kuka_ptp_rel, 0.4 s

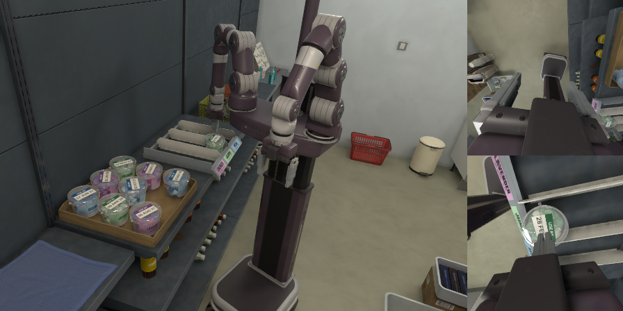R joints 116 17 60 100 -1 3 -136, -52 -420 138, 0 0 -100, 36 -93 0, 3. L joints 2 20 1 121 0 37 -2, 398 198 342, 0 0 -100, 0 -100 0, 94. Torso joints 972. Base. Camera 1216 614 905, -71 -51 -49, -61 78 9

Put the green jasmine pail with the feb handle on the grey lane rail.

R: PTP_REL {A1 -0.13, A2 -0.06, A3 0.33, A4 -0.10, A5 -1.05, A6 -0.30, A7 1.17}
R: GRIP(21.7)
